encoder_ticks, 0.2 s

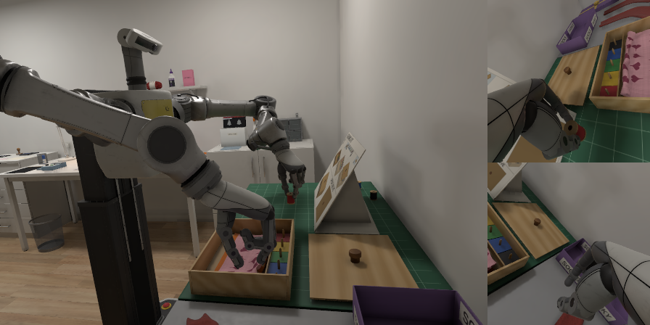R joints 31 109 -52 121 91 -27 9, 517 -517 173, 0 0 -100, 94 34 0, 10, tips 16 32 134, 17 69 135, 7 47 80, -11 43 71. L joints 77 48 -90 123 42 -51 62, 559 -3 113, 0 0 -100, -67 74 1, 11, tips 15 -32 134, 17 -69 135, 7 -49 68, -11 -47 60. Torso joints 690. Base. Camera 615 -955 430, -21 96 -21, 98 20 -8
2406,3292,1460,3422,3085,1742,2150,10,16,32,134,17,69,135,7,47,80,-11,43,71,2919,2590,1023,3452,2527,1469,2751,11,15,-32,134,17,-69,135,7,-49,68,-11,-47,60,690,0,0,2048

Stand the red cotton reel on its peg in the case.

2405,3292,1460,3422,3084,1743,2151,10,16,32,134,17,69,135,7,47,80,-11,43,71,2932,2504,1033,3424,2517,1423,2792,0,16,-45,130,18,-56,132,7,-49,68,-11,-46,60,691,0,0,2048
